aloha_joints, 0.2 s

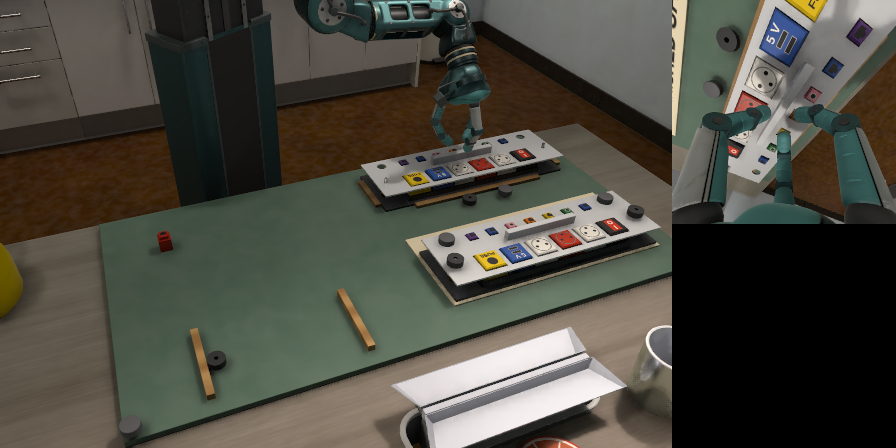R joints -60 7 78 -44 -85 -85, 326 252 838, 8 -1 -100, -87 50 -7, 31, tips 0 -27 152, 20 11 151, -20 11 151. Torso joints 821. Base. Camera 827 -754 1457, -51 61 -61, 77 64 -1
[-1.050, 0.125, 1.355, -0.776, -1.484, -1.491, 0.21, 0.000, -0.027, 0.152, 0.020, 0.011, 0.151, -0.020, 0.011, 0.151, 0.821, 0.000, 0.000, 0.000]

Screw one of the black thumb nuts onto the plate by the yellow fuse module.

[-1.049, 0.118, 1.425, -0.773, -1.531, -1.536, 0.23, 0.000, -0.026, 0.153, 0.022, 0.012, 0.152, -0.022, 0.012, 0.152, 0.821, 0.000, 0.000, 0.000]
